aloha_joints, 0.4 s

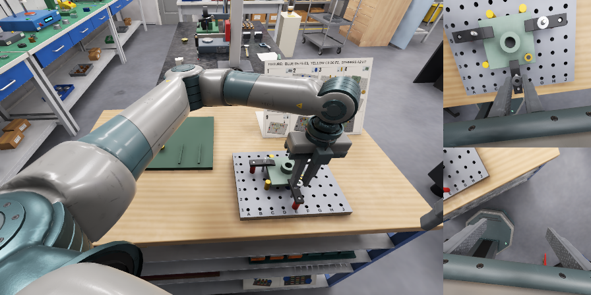R joints 103 55 -84 129 -74 98 -105, 453 -262 223, 0 0 -100, 0 -100 0, 128. L joints 83 20 -80 111 -94 99 -57, 521 26 108, 0 0 -100, 56 -83 0, 22. Torso joints 716. Base. Head 31 45. Camera 126 40 574, 60 36 -71, 51 -86 0
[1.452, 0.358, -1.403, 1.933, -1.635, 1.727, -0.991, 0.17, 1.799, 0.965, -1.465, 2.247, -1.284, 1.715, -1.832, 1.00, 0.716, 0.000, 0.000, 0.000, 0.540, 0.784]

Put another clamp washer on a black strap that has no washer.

[1.451, 0.362, -1.403, 1.937, -1.636, 1.726, -0.992, 0.00, 1.799, 0.965, -1.465, 2.247, -1.284, 1.715, -1.832, 1.00, 0.716, 0.000, 0.000, 0.000, 0.539, 0.784]
